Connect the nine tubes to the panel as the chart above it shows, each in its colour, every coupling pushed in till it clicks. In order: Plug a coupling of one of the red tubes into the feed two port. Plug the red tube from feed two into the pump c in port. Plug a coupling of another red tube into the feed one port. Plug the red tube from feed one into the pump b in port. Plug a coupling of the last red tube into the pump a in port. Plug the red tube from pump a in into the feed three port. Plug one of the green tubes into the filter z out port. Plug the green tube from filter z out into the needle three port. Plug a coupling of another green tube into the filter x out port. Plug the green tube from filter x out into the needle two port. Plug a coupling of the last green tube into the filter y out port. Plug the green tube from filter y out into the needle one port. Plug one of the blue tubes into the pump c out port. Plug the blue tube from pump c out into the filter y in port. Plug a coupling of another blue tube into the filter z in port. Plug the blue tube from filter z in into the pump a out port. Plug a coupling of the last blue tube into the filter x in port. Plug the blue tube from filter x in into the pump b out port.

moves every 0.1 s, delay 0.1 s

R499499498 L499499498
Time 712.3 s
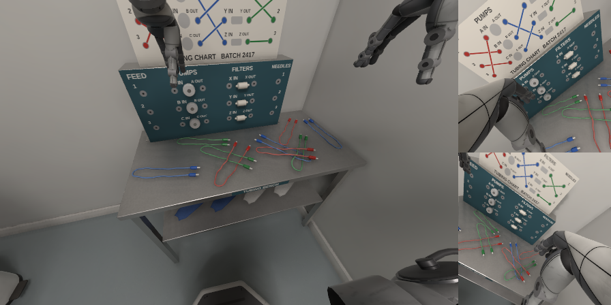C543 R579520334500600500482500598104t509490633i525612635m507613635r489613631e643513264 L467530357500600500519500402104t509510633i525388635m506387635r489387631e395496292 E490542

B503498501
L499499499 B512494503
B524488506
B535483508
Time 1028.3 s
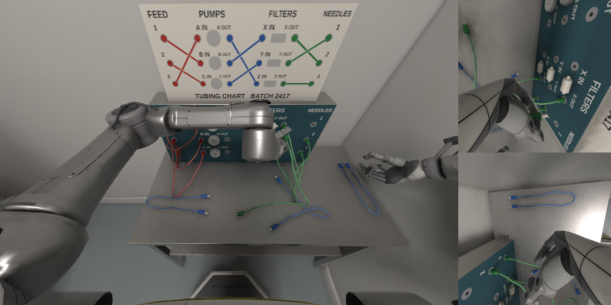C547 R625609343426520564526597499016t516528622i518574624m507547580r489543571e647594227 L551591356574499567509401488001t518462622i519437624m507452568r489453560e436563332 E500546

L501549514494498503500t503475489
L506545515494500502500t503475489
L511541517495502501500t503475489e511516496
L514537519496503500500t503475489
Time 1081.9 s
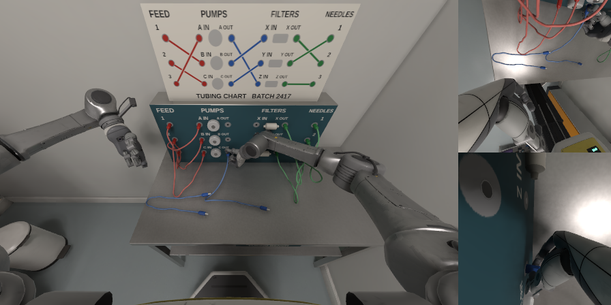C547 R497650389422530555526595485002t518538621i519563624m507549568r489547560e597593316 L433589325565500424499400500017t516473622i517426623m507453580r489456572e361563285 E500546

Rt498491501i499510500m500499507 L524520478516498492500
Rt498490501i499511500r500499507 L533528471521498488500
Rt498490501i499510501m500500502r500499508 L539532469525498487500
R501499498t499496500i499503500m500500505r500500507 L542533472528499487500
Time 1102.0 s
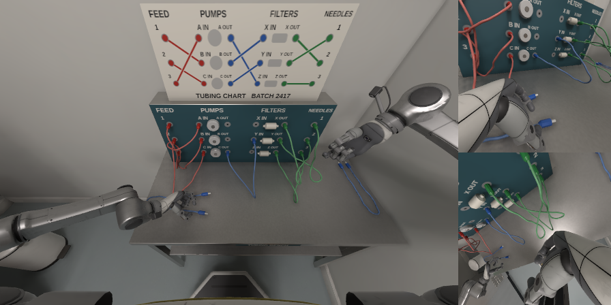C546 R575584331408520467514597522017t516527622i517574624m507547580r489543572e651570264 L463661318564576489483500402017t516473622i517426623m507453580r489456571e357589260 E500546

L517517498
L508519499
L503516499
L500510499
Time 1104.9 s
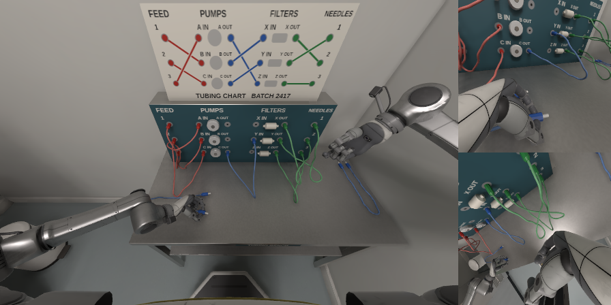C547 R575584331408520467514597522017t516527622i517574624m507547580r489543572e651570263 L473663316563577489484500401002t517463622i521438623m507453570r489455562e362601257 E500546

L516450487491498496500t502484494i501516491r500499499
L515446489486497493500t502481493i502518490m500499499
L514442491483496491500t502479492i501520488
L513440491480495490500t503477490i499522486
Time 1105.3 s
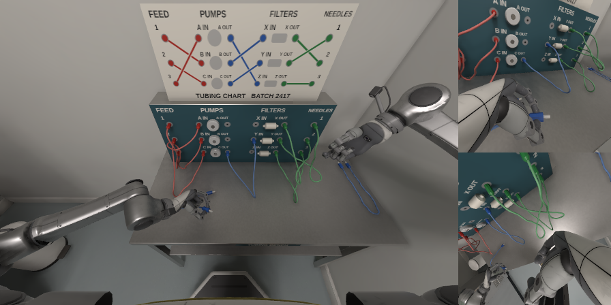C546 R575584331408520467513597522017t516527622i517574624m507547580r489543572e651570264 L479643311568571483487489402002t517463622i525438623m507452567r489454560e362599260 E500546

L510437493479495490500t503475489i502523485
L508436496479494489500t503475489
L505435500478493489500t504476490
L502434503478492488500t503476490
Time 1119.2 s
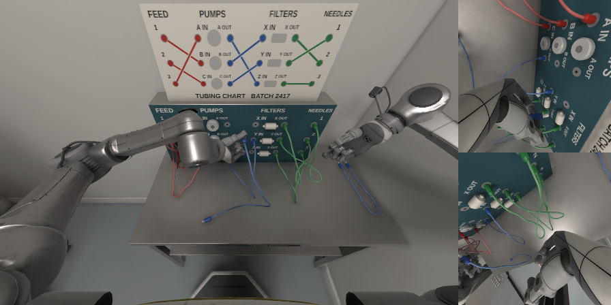C547 R575584331408520467514597522017t516527622i517574624m507547580r489543572e651570263 L515594355576498564509401486002t518463622i519438623m507451567r489454560e398584315 E500546

L505552518495499505500t506476490
L505548521495499504500t506476490
L505541524496500503500t506476490
L505537527496500502500t506476489e513506503
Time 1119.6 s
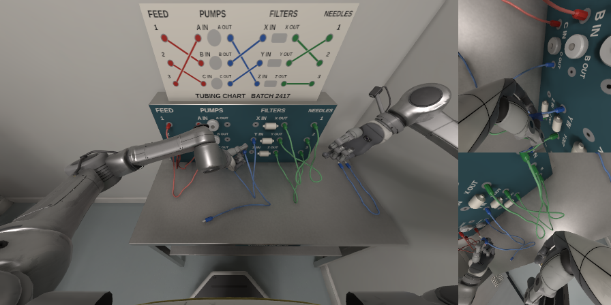C547 R575584331408520467514597522017t516527622i517574624m507547580r489543572e651570263 L518616363575508565516402493002t518463621i519438623m507451567r489454560e403592314 E500546

L505534528497500501500t506476489e515505504
L507532527497500500500t506476490e517506504
L508532523497500500500t506476490
L512529517498501500500t506476490
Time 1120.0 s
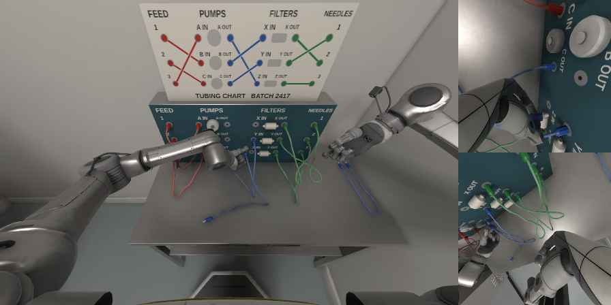C547 R575584331408520467514597522017t516527622i517574624m507547580r489543572e651570263 L521632375575512565517402498002t518463621i519438623m507451567r489454560e409595315 E500546

L516527511t506476490
L518524507499502500500t506476490
L519522503t506476490
L515516501t506476489
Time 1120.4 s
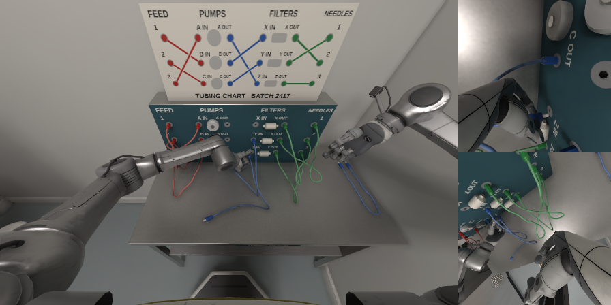C547 R575584331408520467514597522017t516527622i517574624m507547580r489543572e651570263 L527644381576513563517401499002t518463622i519438623m507451567r489454560e417599316 E500546

L509510500500501500500t506476489
L503504500t506476490
L500501499t506481493i504519489r500499500
Lt505487496i503514493m500499499r500499499
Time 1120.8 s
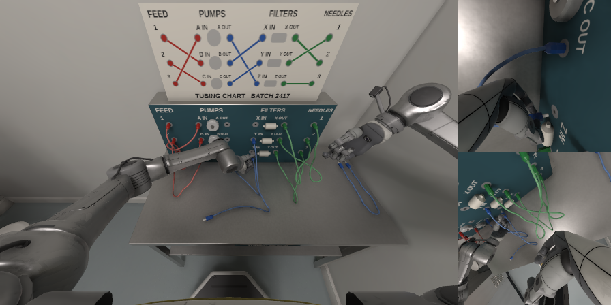C547 R575584331408520467513597522017t516527622i517574624m507547580r489543572e651570263 L532649382577513562517401499002t518463621i519438623m507451567r489454560e422601316 E500546

Lt505490497i502511495
Lt505490497i502511494
Lt505489497i501512494m500501501r500500501
Lt506489496
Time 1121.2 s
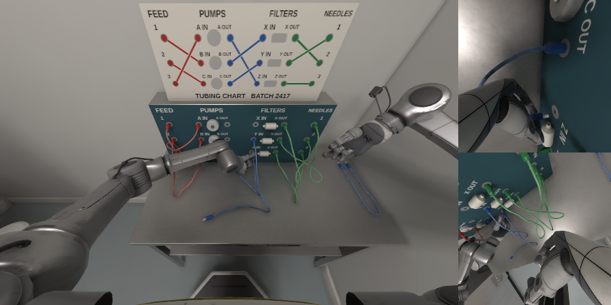C547 R575584331408520467513597522017t516527622i517574624m507547580r489543572e651570263 L532649382577513562517401499003t517463622i519437624m507450566r489453559e423601316 E500546

Lt505489496
Lt505489496
Lt505489496i502511494
Lt505489496
Lt505489496
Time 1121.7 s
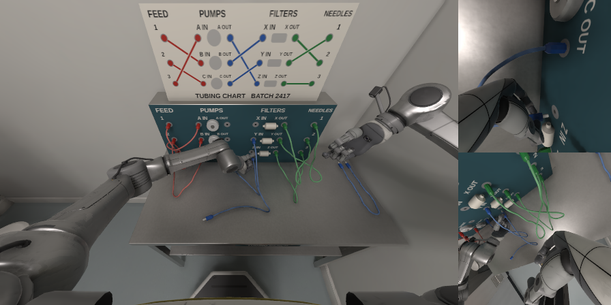C547 R575584331408520467513597522017t516527622i517574624m507547580r489543572e651570263 L532649382577513562517401499003t517463622i519437624m507452567r489453560e423601316 E500546

L498499500498500500500t505489497
L497499504495501500500t505489497
L497499507494501500500t505489497
L498498508495501500500t505489496
L499498508496501500500t505489496
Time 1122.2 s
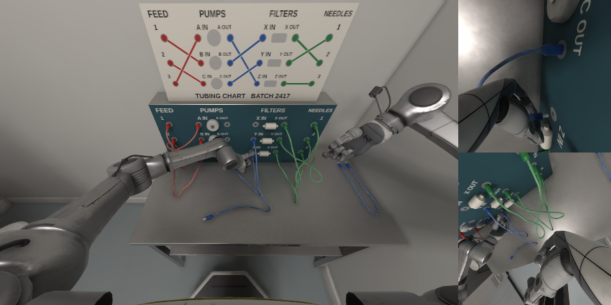C547 R575584331408520467513597522017t516527622i517574624m507547580r489543572e651570263 L531649384578517561517402505003t517463622i519437624m507452567r489453560e423599317 E500546

L499498507t505489496
L499499508t505489496
L499499510t505489497
L498499511t505488496i502513493
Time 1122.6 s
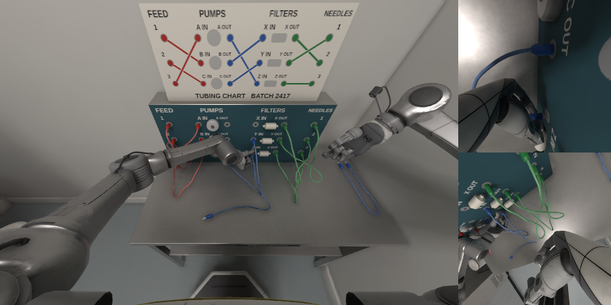C547 R575584331408520467513597522017t516527622i517574624m507547580r489543572e651570263 L531649387578519559517402509003t517463622i519437623m507452567r489453560e425597319 E500546

L498499511t505485495i503515492
L499498509t506483494i504517491
L499499505t506481492i504519489
L499499498t506478491i505521487
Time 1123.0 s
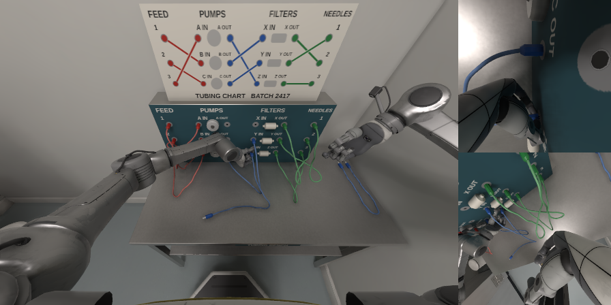C547 R575584331408520467513597522017t516527622i517574624m507547580r489543572e651570263 L531649391578519559517402509002t518463621i519437623m507452567r489453560e427596320 E500546

L499499493t506476490i505523486
L499499490t506476490
Lt506476489
Lt506476489
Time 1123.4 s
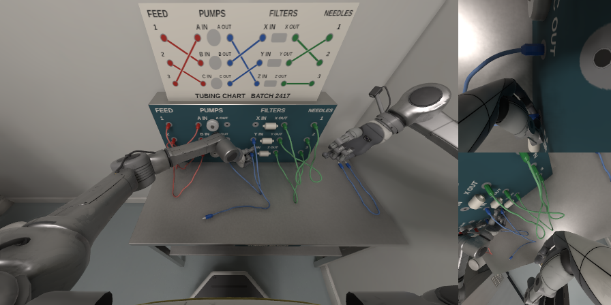C547 R575584331408520467513597522017t516527622i517574624m507547580r489543572e651570263 L531649390578519559517402508001t518462622i519439623m507452567r489453560e426596319 E500546

hold
hold
hold
hold
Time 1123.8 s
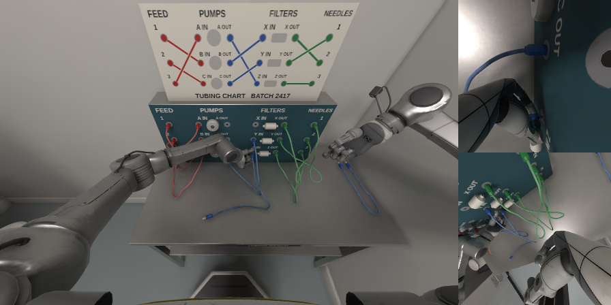C547 R575584331408520467513597522017t516527622i517574624m507547580r489543572e651570263 L531649389578519559517402508002t518463622i519438623m507452567r489453560e425597319 E500546

Lt503487495i502512494
Lt500499500i500501500
Lt500501500i501500500
Li500500499
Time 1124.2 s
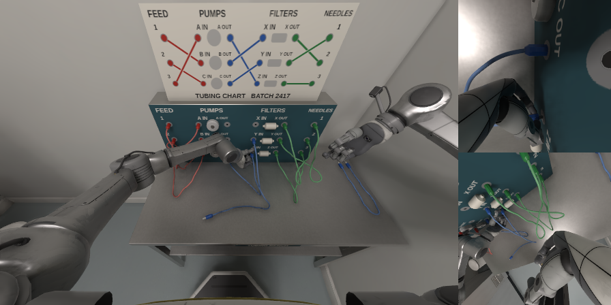C547 R575584331408520467513597522017t516527622i517574624m507547580r489543572e651570263 L531649389578519559517402508004t517464622i519437624m507452567r489453560e425597319 E500546

Lt500500499i500500499
Lt500500499
Lt500503500i500497500
Lt499504500
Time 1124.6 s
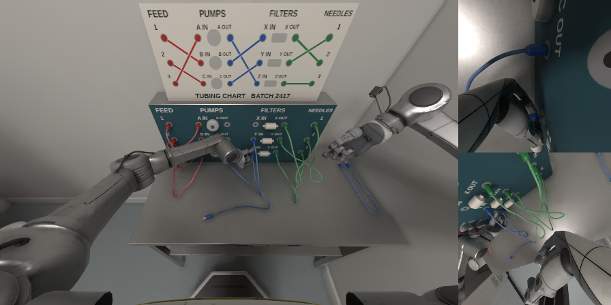C547 R575584331408520467513597522017t516527622i517574624m507547580r489543572e651570263 L531649389578519559517402508006t517466622i519435623m507452567r489453560e425597319 E500546

Lt500503500i500497499
Lt500499500
L499499497i499500500
L499499493t500499500i499500501m500501503r500501503
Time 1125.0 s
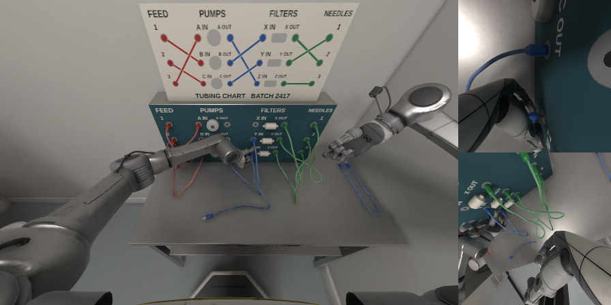C547 R575584331408520467513597522017t516527622i517574624m507547580r489543572e651570263 L531649389578519559517402508010t517468622i519432622m507452567r489453560e425597319 E500546

L499499489m500501506r500502505
L499498486m500501506e497499500
L500498486r500501503
L502498488
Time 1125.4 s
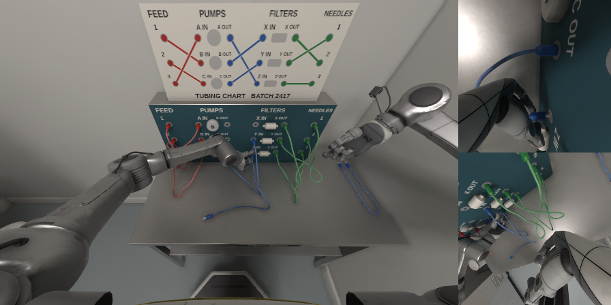C547 R575584331408520467513597522017t516527622i517574624m507547580r489543572e651570263 L531649385578519559517402508009t517467622i518432624m507453573r489455565e424597318 E500546

L502499491
hold
Li500499500m500500503r500501503
L499499498m500500505r500501504
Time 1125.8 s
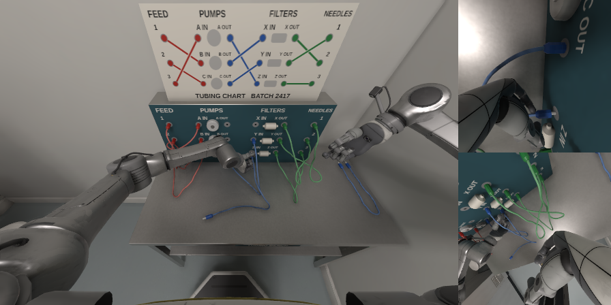C547 R575584331408520467513597522017t516527622i517574624m507547580r489543572e651570263 L532649382578519559517402508009t517467622i518432624m507453575r489455567e423597318 E500546

Lr500501504
Lm499500503
Lt500497500i500504500
Lt501496500i501505500r500500501
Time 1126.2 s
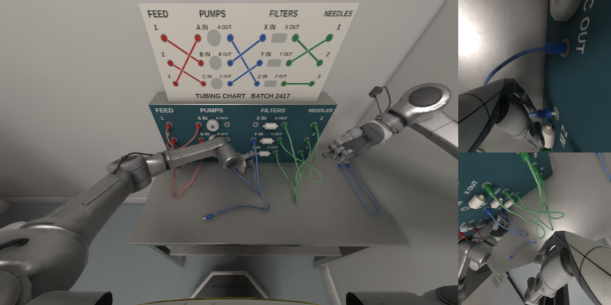C547 R575584331408520467513597522017t516527622i517574624m507547580r489543572e651570263 L532649382578519559517402508009t517467622i518431624m507453579r489456571e423597318 E500546

Lt501496500i501505500
Lt501496500i501505500
Lt501496500i500505500
Lt501496501i500505500
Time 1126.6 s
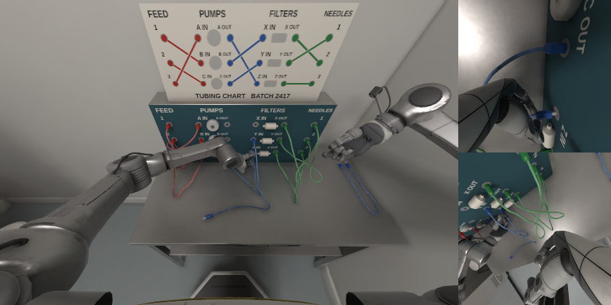C547 R575584331408520467513597522017t516527622i517574624m507547580r489543572e651570263 L532649382578519559517402508001t518462622i519436624m506453579r489456571e423597318 E500546

Lt500496501i500506500
Lt500501500i501506499
Lt500501499i501507499
Li501507498
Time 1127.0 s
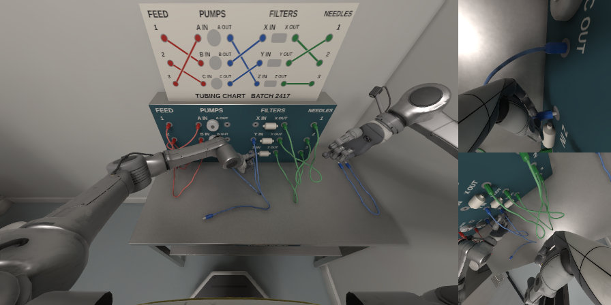C547 R575584331408520467513597522017t516527622i517574624m507547580r489543572e651570263 L532649382578519559517402508000t518462623i519440625m506453579r489456571e423597318 E500546

hold
Li501506498
Li500502499
Lt501487495i502511493m500500499r500500498
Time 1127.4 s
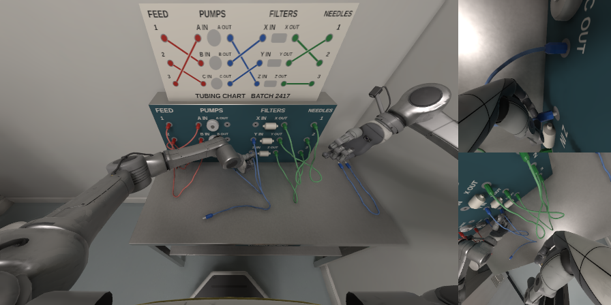C547 R575584331408520467513597522017t516527622i517574624m507547580r489543572e651570263 L532649382578519559517402508000t517464623i520443625m506453579r489456571e423597318 E500546

Lt502478491i504520487m500500497r500500497
Lt503472487i506525482m500500496r500500497
L499499501t503473487r500500497
L499499503t503473487m500500497r500500497
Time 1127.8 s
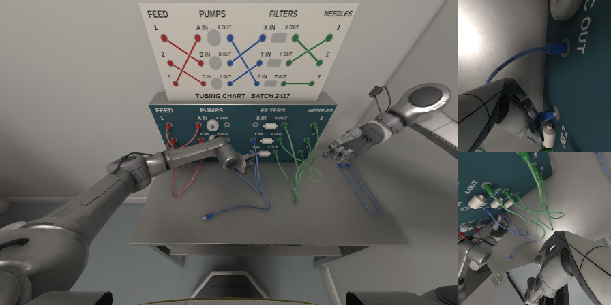C547 R575584331408520467513597522017t516527622i517574624m507547580r489543572e651570263 L532649382578519559517402508000t518462623i519443624m507453576r489456568e423597318 E500546

L499498506t502476488m500500497r500500497
L499498509t502476489m500500497r500500497
L498498511t502476489m500500497r500499497
L498498511t502476489m500500497r500499497
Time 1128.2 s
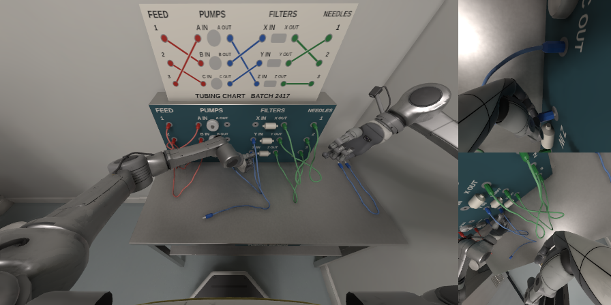C546 R575584331408520467513597522017t516527622i517574624m507547580r489543572e651570264 L532650383578519559517402509000t518459621i520445623m507453572r489456564e424597319 E500546

L497497512t502477489m500500497r500499497
Lt502477489m500499497r500499498
L497497508t502477490r500499499
L497497503t502476490m500498499r500498499
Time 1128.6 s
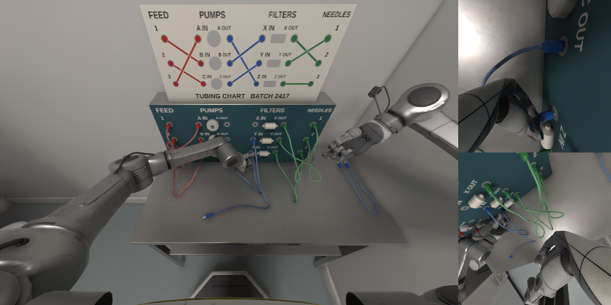C546 R575584331408520467513597522017t516527622i517574624m507547580r489543572e650570265 L532650384579519559517402509000t518459621i520445622m507452569r489455561e424597320 E500546

L497497501t502476490
Lt502476489
Lt502476489
Lt502477489
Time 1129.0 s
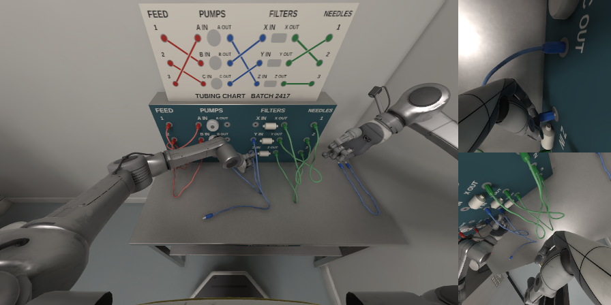C547 R575584331408520467513597522017t516527622i517574624m507547580r489543572e650570263 L532650383578519559517402509000t518459621i520445623m507451568r489453560e423598318 E500546

Lt502477489
L498497504t502477489
L498497508t502477489
L498497511t502476489
L498497515t502477489
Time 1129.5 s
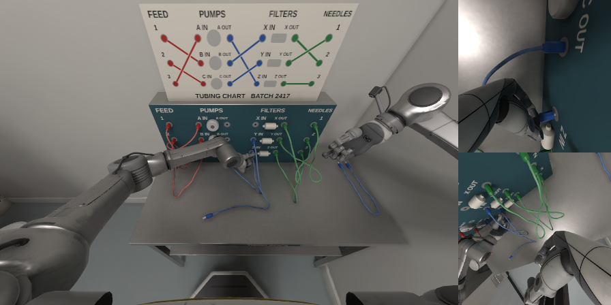C546 R575584331408520467513597522017t516527622i517574624m507547580r489543572e651570264 L532650383579519559517402509000t518459621i520445623m507451568r489453560e424597319 E500546

L497497516t502477489
Lt502477490
L496497510t502477490
L496497503t502477490
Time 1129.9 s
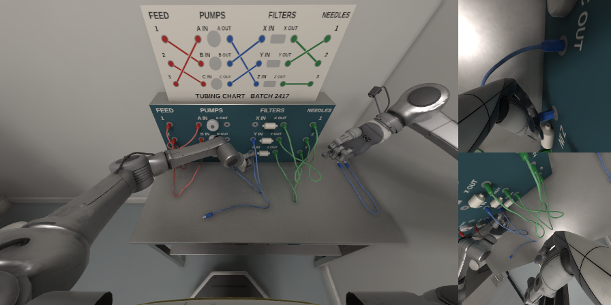C546 R575584332408520467513597522017t516527622i517574624m507547580r489543572e650570265 L532650385579519559517402509000t518459620i520445622m507451568r489453560e424598320 E500546

L497497501t502477490
L497497501t502477489
Lt502477489
Lt502477489
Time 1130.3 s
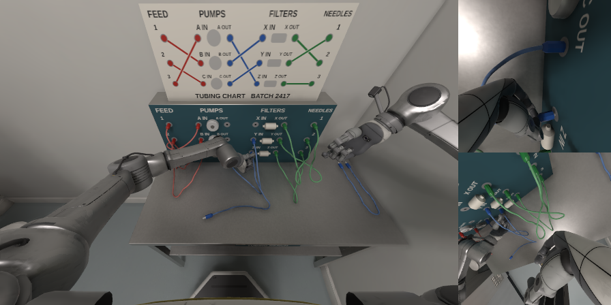C547 R575584331408520467513597522017t516527622i517574624m507547580r489543572e650570263 L532650383578519559517402509000t518459621i520445623m507451568r489453560e423598318 E500546

Lt502477489
L498498501t502477489
L498500500t502477489
Lt502477489
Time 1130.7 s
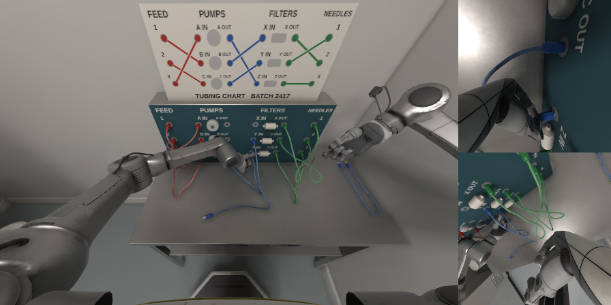C547 R575584331408520467513597522017t516527622i517574624m507547580r489543572e650570263 L532650383578519559517402509000t518459621i520445623m507451568r489453560e423598318 E500546

L498500500t502476489
Lt502476489
Lt502477489
Lt502477489
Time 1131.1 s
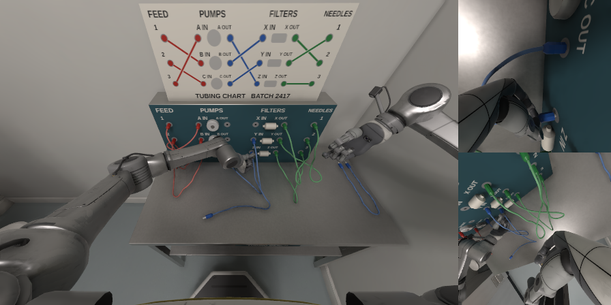C547 R575584331408520467513597522017t516527622i517574624m507547580r489543572e651570263 L532650383578519559517402508000t518459621i520446622m507451568r489453560e424598318 E500546

L499498502t502477489
L499498505t502476489
L500499509t502477489
L500499511t502477489
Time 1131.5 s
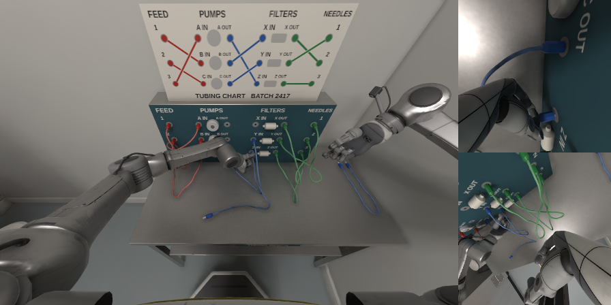C546 R575584331408520467513597522017t516527622i517574624m507547580r489543572e651570264 L532650384579519559517402509000t518459621i520446622m507451568r489453560e424598319 E500546

L499499511t502477489
Lt502477490i505522485
L498498504t502477490
L497498498t502477490
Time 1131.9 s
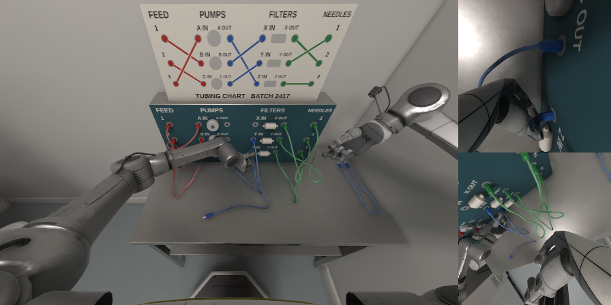C546 R575584331408520467513597522017t516527622i517574624m507547580r489543572e651570264 L533651385578519559517402508000t518459621i520446622m507451568r489453560e425598319 E500546

L497498496t502477490
Lt502477489
Lt502476489i505522484
Lt503476489
